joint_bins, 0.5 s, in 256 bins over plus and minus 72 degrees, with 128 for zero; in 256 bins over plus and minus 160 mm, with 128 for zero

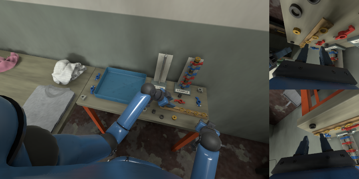R joints 8 -22 131 -11 -65 16, 432 -307 63, 65 -28 -71, 40 92 0, 39. L joints -25 13 96 32 -76 -44, 522 -113 72, 24 -67 -70, 94 34 0, 39. Torso joints 601. Base. Camera 100 17 756, 56 13 -82, 23 -97 0

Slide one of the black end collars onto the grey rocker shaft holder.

130 131 115 128 138 129 107 128 128 128 128 128 128 107 128 128 128 128
